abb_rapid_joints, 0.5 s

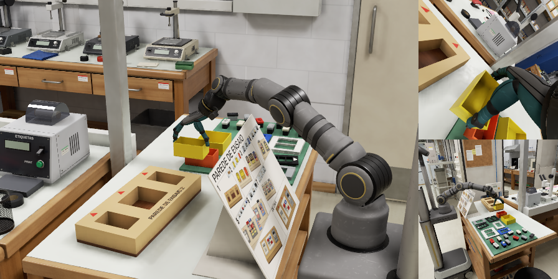R joints 24 55 -24 50 50 53 -56, 610 -293 115, 0 -1 -100, 100 1 0, 81, tips 13 -16 100, 17 93 101, 3 93 103. Torso joints 587. Base. Camera 20 1239 793, 30 -88 -38, -95 -32 0
MoveAbsJ [23.5,54.6,-24.1,50.2,50.3,53.2,-55.7], vmax, fine, tool0;
g_MoveTo 80.6;
Set_thumb [13.0,-15.6,100.3];
Set_index [17.4,93.2,101.3];
Set_middle [3.3,93.2,102.8];
Set_torso [586.6];
Set_base [0.0,0.0,0.0];

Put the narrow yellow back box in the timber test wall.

MoveAbsJ [0.5,39.2,-26.4,76.8,43.8,35.9,-44.6], vmax, fine, tool0;
Set_thumb [12.3,-11.0,101.5];
Set_index [17.7,84.6,103.8];
Set_middle [3.4,89.5,103.5];
Set_base [0.0,0.1,0.0];
